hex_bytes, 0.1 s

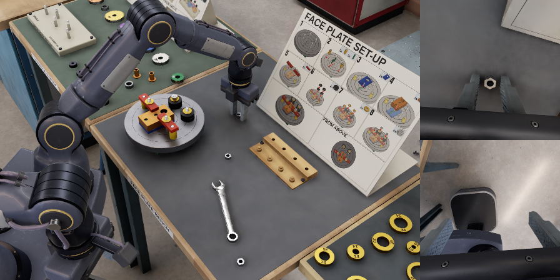R -197 736 414, 0 100 0, -35 0 -94, 110. L 77 1033 1154, 0 100 0, 72 0 -69, 29. Base. Camera 1046, -1 70 71, 100 1 0

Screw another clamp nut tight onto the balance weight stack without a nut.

800800800800800800000800800800800800800FEE800800800
